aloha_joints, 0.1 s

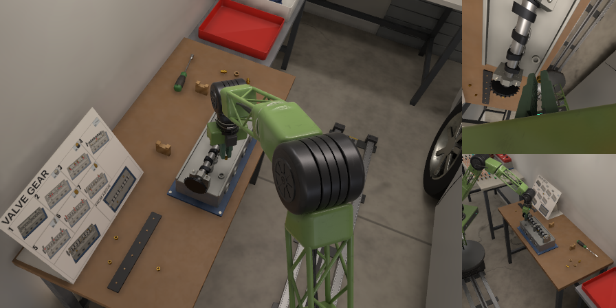R joints 6 31 94 0 63 0, 822 -78 178, -14 1 -99, -10 -99 0, 9. Torso joints 548. Base. Camera 194 300 1205, 50 -31 -81, -40 -91 11
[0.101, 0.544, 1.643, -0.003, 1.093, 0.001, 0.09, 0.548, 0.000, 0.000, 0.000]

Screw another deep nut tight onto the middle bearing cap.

[0.120, 0.560, 1.614, 0.039, 1.101, 0.248, 0.00, 0.548, 0.000, 0.000, 0.000]
